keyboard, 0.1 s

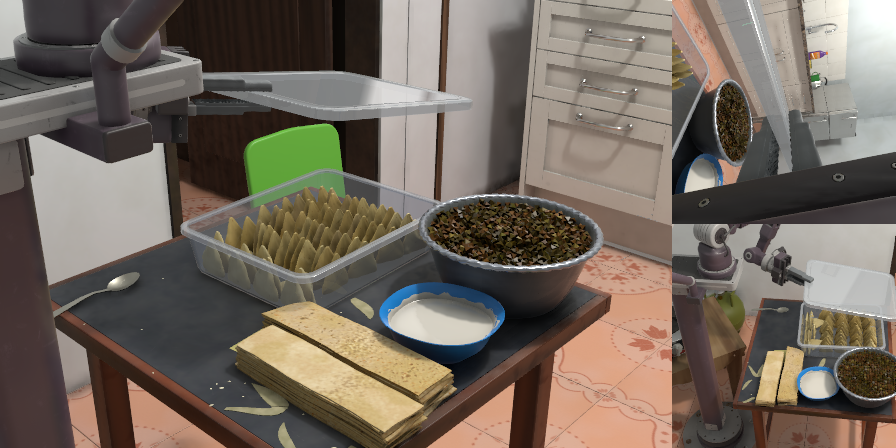R -98 296 1062, 94 11 33, 8 -99 9, 13. Camera 585, 0 41 91, 100 1 0

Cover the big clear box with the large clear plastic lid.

> a5 f1 w2 k1 q1 j1 x13
